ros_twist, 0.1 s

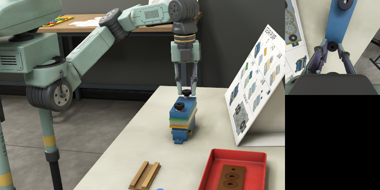R 648 111 985, 0 0 -100, -97 -25 0, 28. Base. Camera 920 -1076 1406, -31 89 -34, 95 31 -7

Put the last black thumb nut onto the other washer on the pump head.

twist: {linear: {x: 0.000, y: 0.000, z: 0.000}, angular: {x: 0.01, y: 0.00, z: -2.04}}
gripper: {position: 0.020}
cmd_vel: {linear: {x: 0.000, y: 0.000}, angular: {z: 0.00}}
